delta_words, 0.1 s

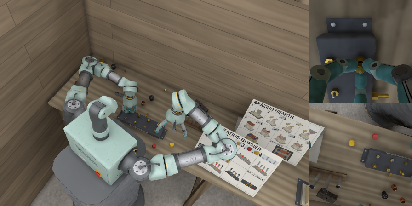R 200 1074 625, 0 100 0, -77 0 64, 142, tips 0 -82 147, 71 41 147, -71 41 147. L -31 1315 874, -1 100 0, -9 0 100, 9, tips 0 12 147, 10 -7 146, -11 -6 147. Base. Camera 2232, 8 81 58, 99 -10 0

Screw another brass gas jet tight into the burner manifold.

R right 0 L up 1 cw 38 close 9t500494497i492505496m509505495 B500500500
